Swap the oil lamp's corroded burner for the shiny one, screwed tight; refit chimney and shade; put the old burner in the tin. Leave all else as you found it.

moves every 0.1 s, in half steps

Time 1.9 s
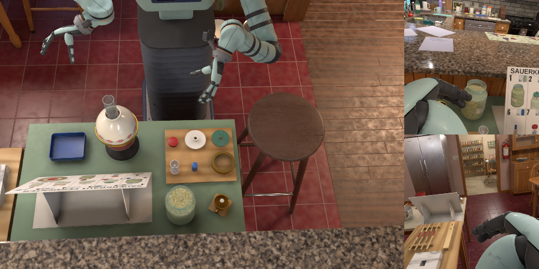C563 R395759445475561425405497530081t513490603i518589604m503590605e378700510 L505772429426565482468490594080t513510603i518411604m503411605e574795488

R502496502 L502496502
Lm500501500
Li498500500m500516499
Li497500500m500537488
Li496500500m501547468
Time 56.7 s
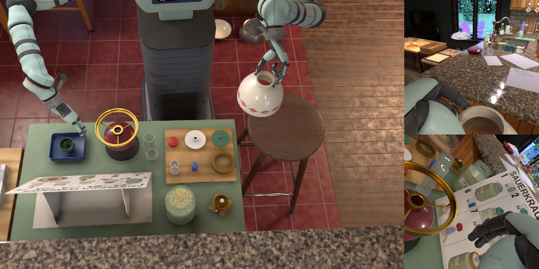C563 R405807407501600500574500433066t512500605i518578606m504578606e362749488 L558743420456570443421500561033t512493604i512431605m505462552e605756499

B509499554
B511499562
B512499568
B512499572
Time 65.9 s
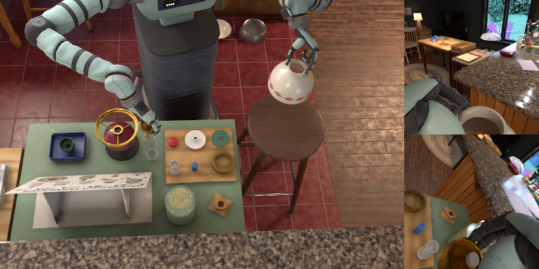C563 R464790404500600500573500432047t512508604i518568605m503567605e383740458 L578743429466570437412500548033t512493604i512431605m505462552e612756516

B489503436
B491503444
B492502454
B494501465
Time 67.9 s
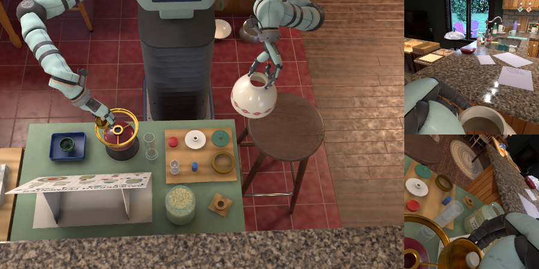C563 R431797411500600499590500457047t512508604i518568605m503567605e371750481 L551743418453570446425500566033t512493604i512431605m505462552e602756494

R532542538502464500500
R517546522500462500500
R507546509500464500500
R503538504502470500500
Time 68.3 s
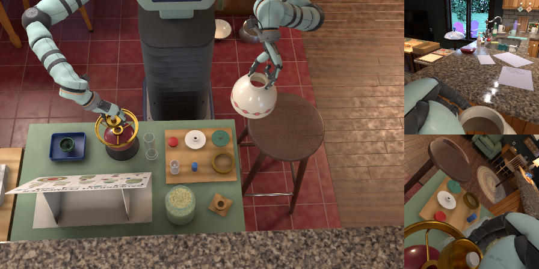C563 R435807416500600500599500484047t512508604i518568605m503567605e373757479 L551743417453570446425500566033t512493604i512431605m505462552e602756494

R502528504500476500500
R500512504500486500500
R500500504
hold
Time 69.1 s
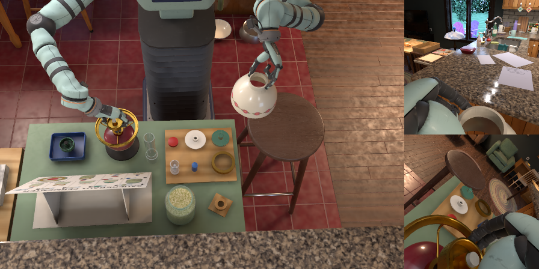C563 R435812416500600500600500495047t512508604i518568605m503567605e376761477 L551743418453570446425500566033t512493604i512431605m505462552e602756494

hold
hold
R500498502
hold
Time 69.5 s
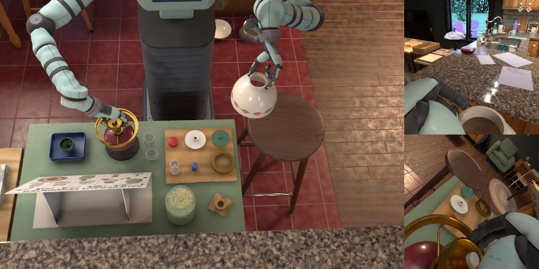C563 R435812416500600500600500495047t513508605i518568605m504567606e375761477 L551743418453570446425500566033t512493604i512431605m505462552e602756494

hold
R504508502
R506518503
R504518502
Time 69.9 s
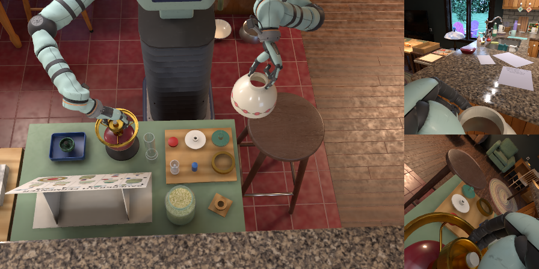C563 R436815416500600500600500495047t513508605i518568605m504567606e376762477 L551743418453570446425500566033t512493604i512431605m505462552e602756494

R502512502
R500508502
R500508504
hold
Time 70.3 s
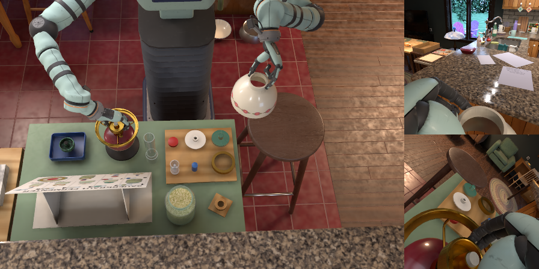C563 R436817416500600500600500495047t513508605i518568605m504567606e376764477 L551743418453570446425500566033t512493604i512431605m505462552e602756494

hold
hold
R498500502500546500500e478484517
R498502502500590502500
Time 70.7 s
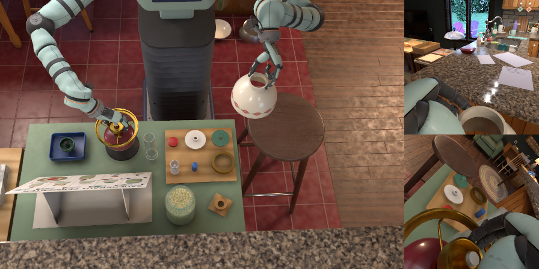C563 R436817416499600500596501471047t513508605i519568605m504567606e374762479 L551743418453570446425500566033t512493604i512431605m505462552e602756494

R498500504498600502500
R498500504498598500500
R498502504500596498500t503536490m500486496
R498500504500596498500
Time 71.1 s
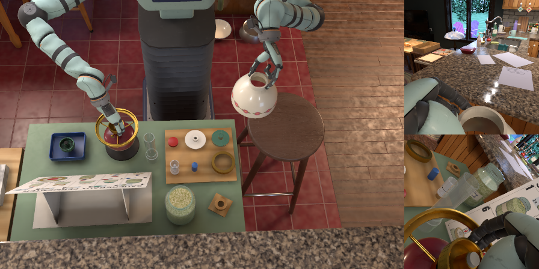C563 R436817416499600501551501414047t512508604i518568605m503567606e369754483 L551743418453570446425500566033t512493604i512431605m505462552e602756494

R498500504498600500500
R498500504498604500500
R500500504498606500500
R500498502500608500500
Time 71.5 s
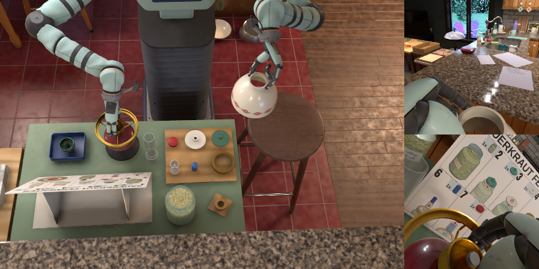C563 R436817416501600500475500403047t512508604i518568605m503568605e375758477 L551743418453570446425500566033t512493604i512431605m505462552e602756494

R500498502500608500500
R500498502500606502500e577490445
R500498502500578504500
R500498502500534504500
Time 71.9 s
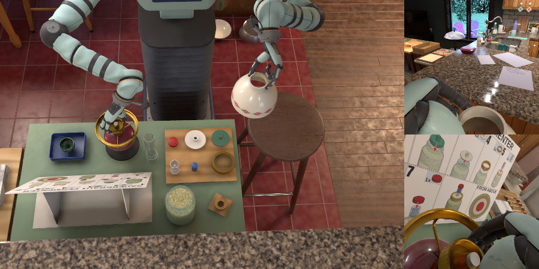C563 R436818416500600500421500438047t511508604i518568605m503567605e389757467 L551743418453570446425500566033t512493604i512431605m505462552e602756494

hold
hold
Rt505535492i498478495m501487497
R500498502500498500500t502517498i499489499m501494499
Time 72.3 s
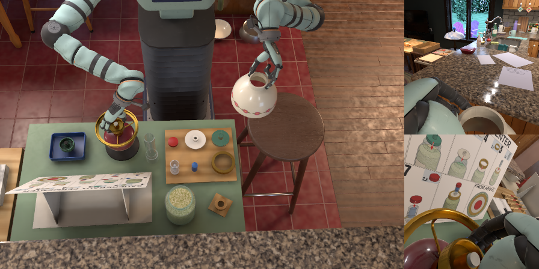C563 R435818416500600500421500439047t512508604i518568605m503567605e391756466 L551743418453570446425500566033t512493604i512431605m505462552e602756494

R500498504500494500500t499500500i501500500m500500501
R500496504t500499500i501501500m500501500
R500494502t499498500i500501500m500501500
R498492504t499498500i500501500m500502500
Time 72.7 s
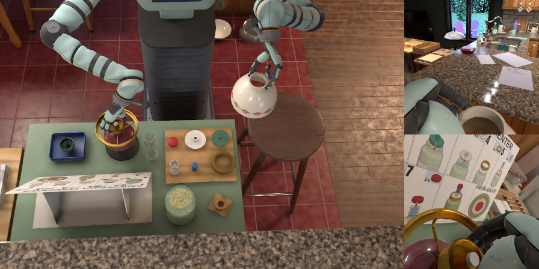C563 R435817416500600500423500437052t512505604i518570605m503570606e390756466 L551743418453570446425500566033t512493604i512431605m505462552e602756494

R498490504498492500500t499497500i500503500m500503500
R500492504500458500500t500493500i500509500m500508500
R500496504500420498500t501494500m500508499
R496496503500402498500t501497500i499505500
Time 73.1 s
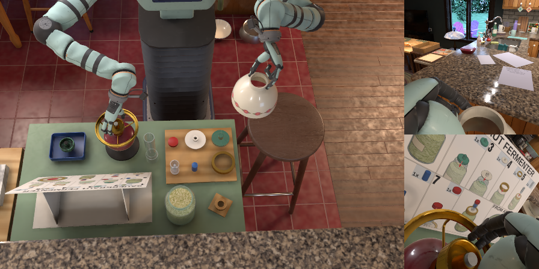C563 R436816416500600501454501411066t512499604i518578605m503577605e383758471 L552743418453570446425500566033t512493604i512431605m505462552e602756494

R496496503500398500500t501500500m501502500
R498496502498398500500
R500498502498398498500
R500498502500398498500
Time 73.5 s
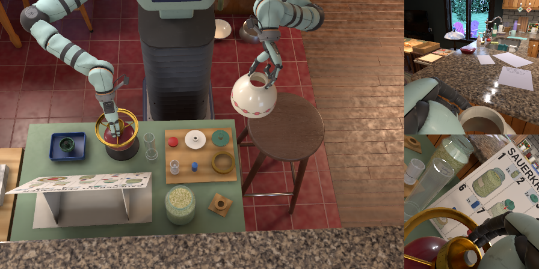C563 R435817416499600501530501405066t512500604i518579605m504578606e371757482 L551743418453570446425500566033t512493604i512431605m505462552e602756494

R500496502500398498500t500501500
R498496500500402498500
R498494498498404498500
R500496500500402498500
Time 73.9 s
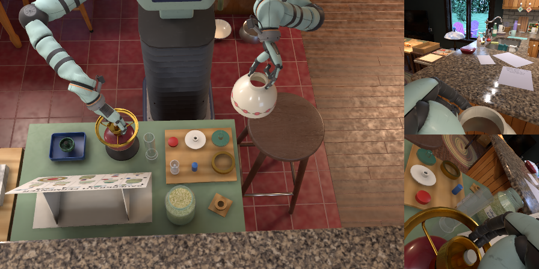C563 R435816416498600500587501451066t512500604i518579605m504578606e370757483 L551743418453570446425500566033t512493604i512431605m505462552e602756494

R500496502500400498500
R502496502500398498500
R504496502502400498500t500503500i500497500m500498500
R504496502502400500500t500505500i500495500m500496500
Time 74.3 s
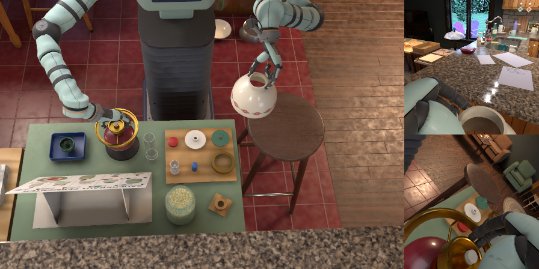C563 R435816416500600500597500525063t512502604i517577605m504577606e380764474 L551743418453570446425500566033t512493604i512431605m505462552e602756494

R502496502500398502500t500505500i500495500m500496499
R502496504500398502500t500505500i500495500m500495499
R502496504502404502500t500505500i500495500m500495500
R500498502500438502500t500505500i501500500m500495500
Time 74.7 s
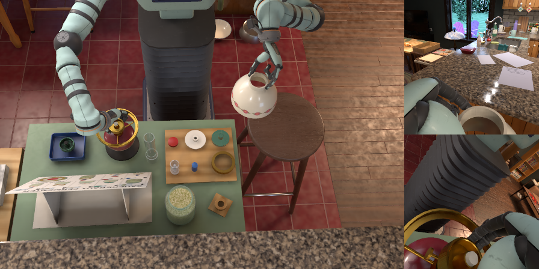C563 R435816416501600500556499583052t512507604i517572605m504572605e399764463 L551743418453570446425500566033t512493604i512431605m505462552e602756494

R500502502500476502500t500505500i500501500m500500501
Rt501500500m500501500
R498502504t501511499i500491500m500496499
R498500504t502524496i500482498m500490498
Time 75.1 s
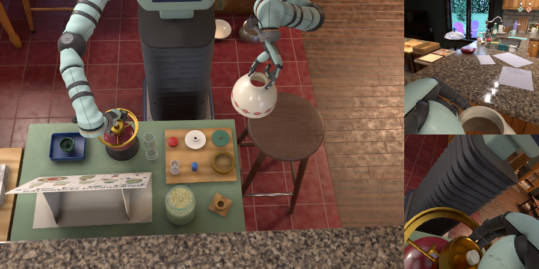C563 R435817416500600500552500585049t513510604i518572605m503571605e402764462 L551743418453570446425500566033t512493604i512431605m505462552e602756494

Rt503535490i499475496m500486497
Rt503534491i499476496
R498498504500504500500t503535489i499475495m501485497
R500498504500540500500
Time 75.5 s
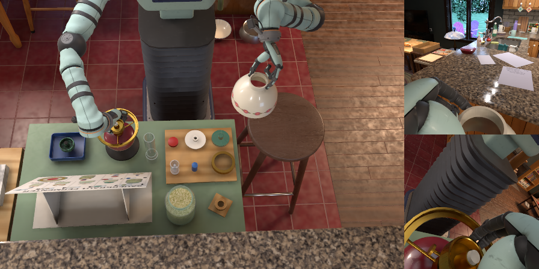C563 R435817416500600500557500582047t512511604i518571605m503570605e402764462 L551743418453570446425500566033t512493604i512431605m505462552e602756494

R500498504500580500500
R498498504498598500500
R498498502498602498500
R498498502498602498500
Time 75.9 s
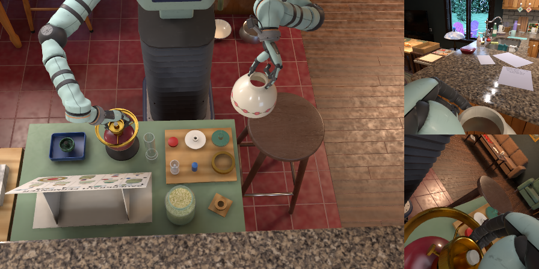C563 R435817416499600500597501523047t512511604i518571605m504570605e385766471 L551743418453570446425500566033t512493604i512431605m505462552e602756494

R500500502500602498500
R500500502500602498500
R498500502498602500500
R498500500498602500500
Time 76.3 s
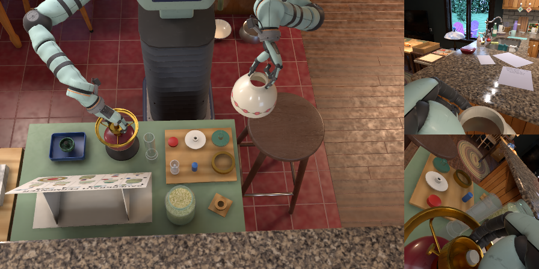C563 R435817416499600500585501448047t513511604i518570605m504570605e371762482 L551743418453570446425500566033t512493604i512431605m505462552e602756494

R500500502498602498500
R500500502500602498500
R500500500500600500500
R500500500498602500500
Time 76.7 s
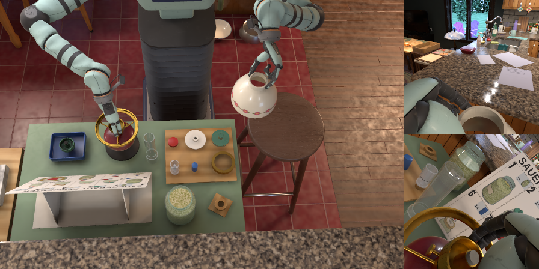C563 R435818416500600501524501403047t513510604i518570605m504569605e370759483 L551743418453570446425500566033t512493604i512431605m505462552e602756494

R500500500498604500500
R500500500498602502500i499477496m500488498
R500500500498602502500
R498500500500602502500
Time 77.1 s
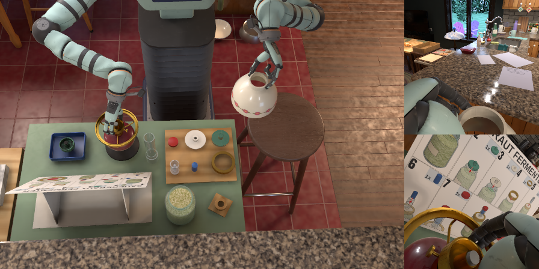C563 R436818416501600500449501414047t512510604i518570605m503569605e380762474 L551743418453570446425500566033t512493604i512431605m505462552e602756494

R498500500500598502500
R498500500500562502500
R498498500500522502500
hold
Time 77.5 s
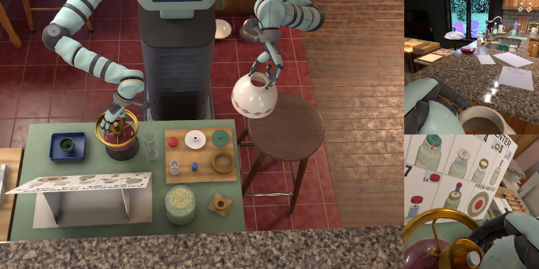C563 R436818416501600499421500439047t511510604i518569605m503569605e389761467 L552743418453570446425500566033t512493604i512431605m505462552e602756494

hold
R498500500502496502500t505530493i499482497m500490498
R498500500502494502500t502512499i500493500m500496500
R498496502500496500500t500499500i500501500m500501500
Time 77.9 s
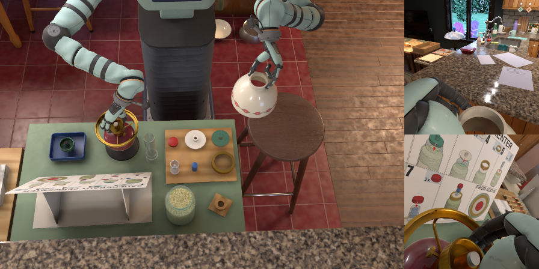C563 R436818416500600500422500437048t511509604i517570605m503569605e390762467 L551743418453570446425500566033t512493604i512431605m505462552e602756494

R496494502i500501500
R496492502t499499500i500502500m500502500
R498490504500492500500t499499500i500502500m500503500
R500492504500458500500t500497500i500505500m500505500
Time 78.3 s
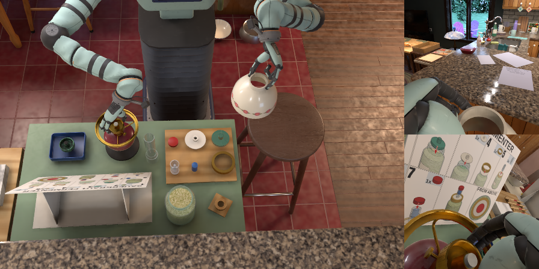C563 R436817416500600500427500431054t511505604i518572605m503572605e388761468 L551743417453570446425500566033t512493604i512431605m505462552e602756494

R498496504500420500500t501491500i500509500m500510500e445512540
R497498506500402500500t502493500i500507500m501507500
R498496504500398500500t502497500i500503500m501503500
R498498502500398500500i500499500
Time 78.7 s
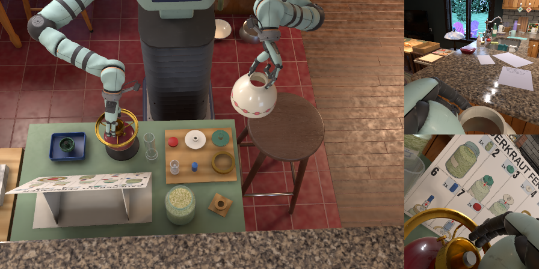C563 R435817416499600501491501400068t512499604i517579605m504579605e376762477 L551743418453570446425500566033t512493604i512431605m505462552e602756494

R500498502500398498500m500499500
R500496502500398498500t500501500
R498496502500398498500
R498496500500398498500
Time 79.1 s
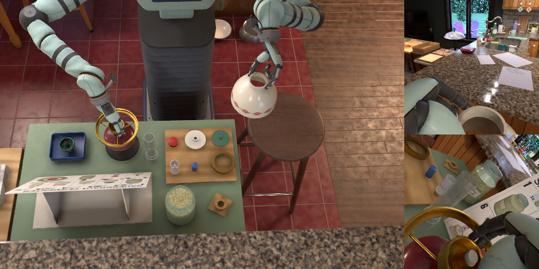C563 R435817416498600501564502423066t513500604i517578605m504578605e369759484 L551743418453570446425500566033t512493604i512431605m505462552e602756494

R498496500498400498500
R500494500500400496500
R502496500500398498500
R504496502500398498500
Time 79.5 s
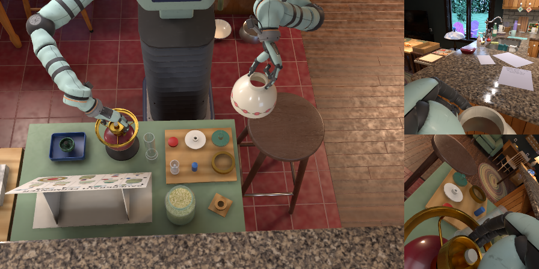C563 R435817416499600499599501489066t513500604i517578605m504578605e374764480 L551743418453570446425500566033t512493604i512431605m505462552e602756494

R504496502502398498500t500504500i500497500m500497500
R502496502502398500500t500506500i500495500m500495500
R502496502500400500500t500506500i500495500m500495500
R502496504500400502500t500506500i500495500m500495500
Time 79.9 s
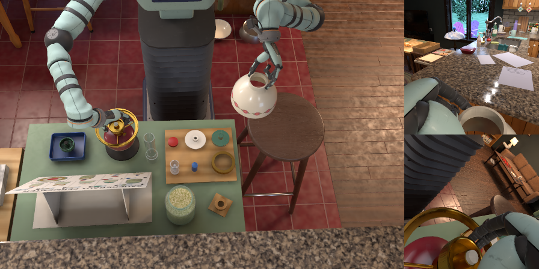C563 R435817416501600500579500561056t513505604i517574605m504574605e390766468 L551743418453570446425500566033t512493604i512431605m505462552e602756494

R502496504500404502500t500506500i501500500m500495500 Lt504471495
R502498502500440502500t500505500i500501500m500498500
R500502504t500505500m500501500
R497502506500496502500t500512499i500491500m500496499
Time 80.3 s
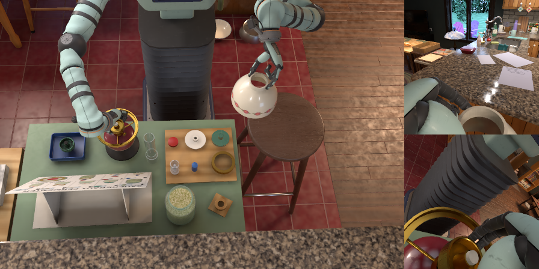C563 R435817416500600500552500585052t513509604i518574605m503572605e402765462 L552743418453570446425500566033t512493605i512431605m505462552e602756494

R498500504t501525496i500482499m500491499
R500500504t503535490i500475496m500487497
Ri499477496
Rt504536489i499476495m501486497
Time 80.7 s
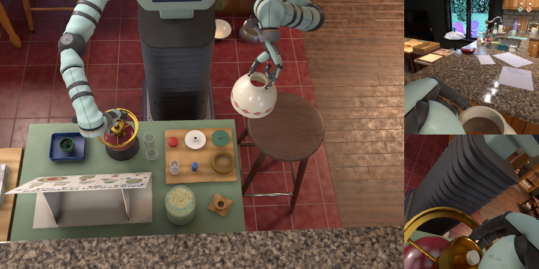C563 R435817416500600500552500585047t512511604i518571605m503570605e402765462 L551743418453570446425500566033t512493605i512431605m505462552e602756494

R500498504500508500500
R500500504500544500500
R500500504500582500500e432506530
R498500504500598498500
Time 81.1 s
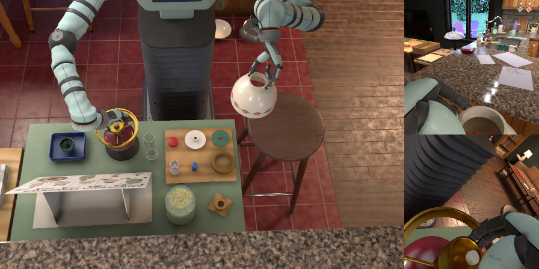C563 R435818416499600500582501557047t512511605i519570605m504570605e394766466 L551743418453570446425500566033t512493605i512431605m505462552e602756494

R498500504500602498500
R500500502500602498500
R500500500498602498500
R500500502498604498500
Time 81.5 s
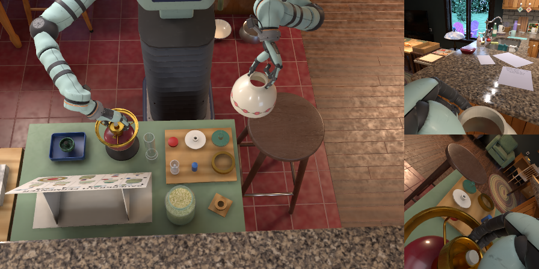C563 R435818416498600500598502482047t513511605i519571605m504570605e376765478 L551743418453570446425500566033t512493605i512431605m505462552e602756494

R500502502498602498500
R500502500498600498500
R500502502498598498500 Lt502471494
R500502502498598498500
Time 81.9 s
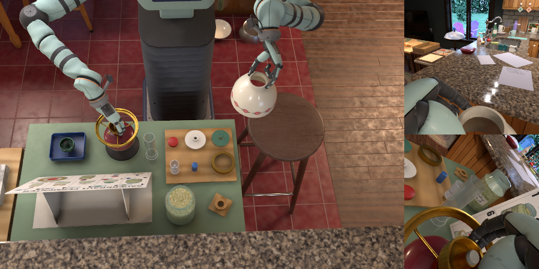C563 R435818416499600501559501419047t513511605i519570605m504570605e369759484 L551743418453570446425500566033t512493605i512431605m505462552e602756494

R500502500498600498500
R500502500498602498500
R500502500498604500500
R500502498498604500500e552512452
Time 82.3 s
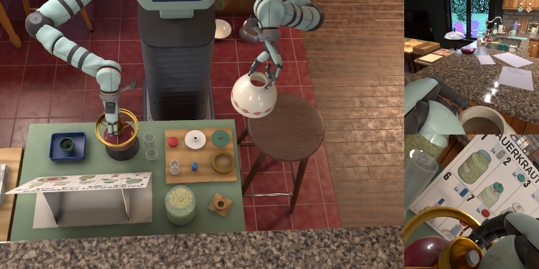C563 R436818416501600501485501401047t512510604i519570605m504570605e374761479 L551743418453570446425500566033t512493605i512431605m505462552e602756494

R498502498498602502500
R498502498498602502500t505536489i498478496m500489498
R498500498498598502500
R498500500500564502500
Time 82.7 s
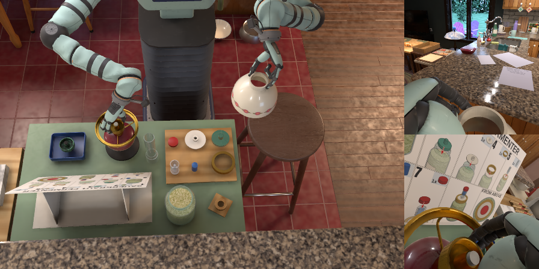C563 R436818416501600500424501435047t512510604i517570605m503569605e387762469 L552743418453570446425500566033t512493604i512431605m505462552e602756494

R498500500500524502500
hold
hold
R496500500498498502500t504530493i500482498m501491499
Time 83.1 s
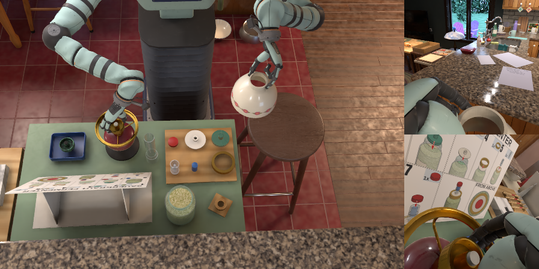C563 R436818416501600500421501439047t512510604i517570605m503569605e390761467 L551743418453570446425500566033t512493604i512431605m505462552e602756494

R496500500498494502500t501512499i500493500m500496500
R496498500t499500500i500501500m500501500
R496496500t499499500
R496494502t499499500i500502500m500502500
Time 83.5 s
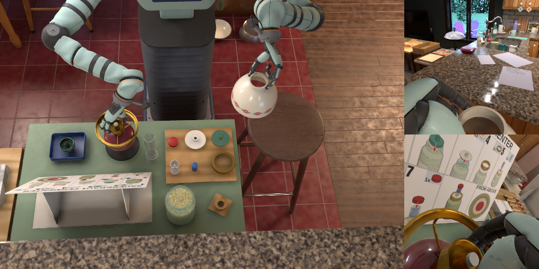C563 R436818416500600500422500437052t512506604i517571605m503570605e389761467 L551743418453570446425500566033t512493604i512431605m505462552e602756494

R498492504500492500500t500499500i500503500m500503500
R498492504500456500500t500497500i500505500m500506500
R498494504500420500500t500491499i500509500m500510500
R497498506500404500500i500506500m501507500e436506549
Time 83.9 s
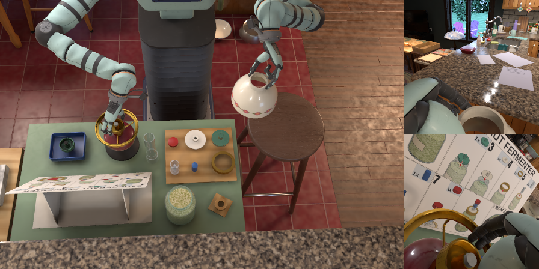C563 R435817416500600500454500411065t512501604i517578605m503578605e382762472 L551743418453570446425500566033t512493604i512431605m505462552e602756494

R498498504500398500500t501496500i500502500m501502500
R500496502500398500500t501500500
R500496502500398498500t501502501
R500498502500398498500
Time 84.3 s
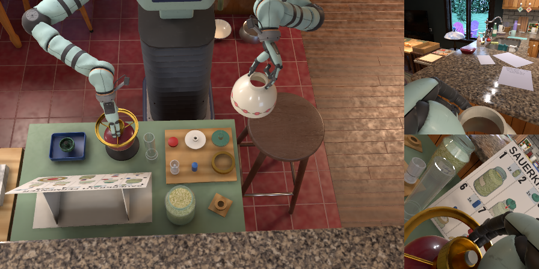C563 R435817416499600501530502405067t513499604i517579605m504579605e371760482 L551743418453570446425500566033t512493604i512431605m505462552e602756494

R498496502498398498500
R498494500498398496500
R498494500500400496500
R500496500500400498500
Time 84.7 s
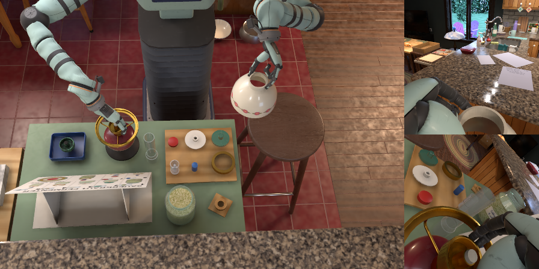C563 R435817416499600500588501452066t513500605i517579605m504578605e370760483 L551743418453570446425500566033t512493604i512431605m505462552e602756494

R502496500500400498500
R502496500500398498500
R504496502500398498500t500501500i500497500m500497500 Lt501471495
R504494502500398500500t500504500i500495500m500495500
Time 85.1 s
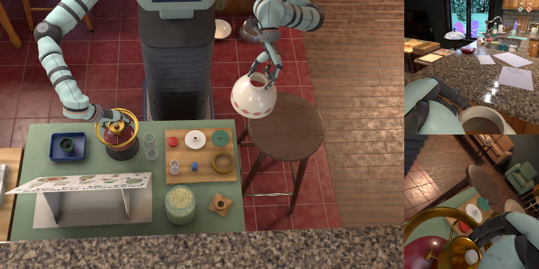C563 R435817416500600499596500527064t513501605i517577605m504577605e381766474 L551743418453570446425500566033t511493605i512431605m505462552e602756494

R502494504502398502500i500495500m500495500
R502496504502398502500i500495500m500495500
R502496502500406502500t499504500i500495500m500495500
R502498502500442502500i501500500m500498500
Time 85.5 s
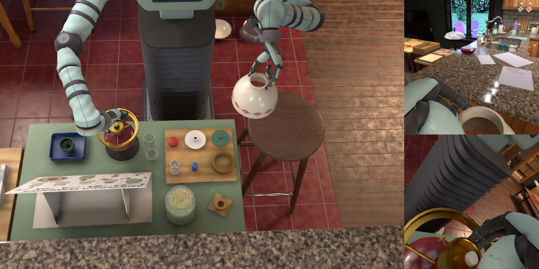C563 R435817416501600500556500583055t513505605i517572605m503572605e399765463 L551743418453570446425500566033t510493604i512431605m505462552e602756494

R500502504500480502500t500503500m500501500 Lt505471495
R498504504t500503500
Rt500503500
Rt500504500
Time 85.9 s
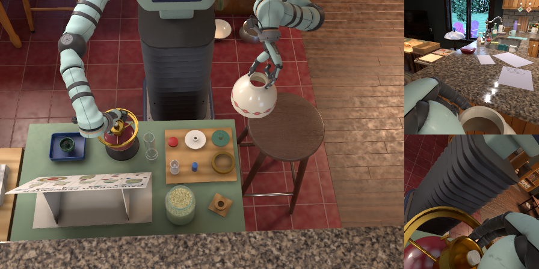C563 R435818416500600500552500585053t513508605i518574605m503573605e402765462 L551743418453570446425500566033t511493605i512432605m505462552e602756494

hold
Rt500499500i500499500
R500496504500506500500t501512499i499491500m500495500
R500498504500540500500t502525495i499482498m500491498
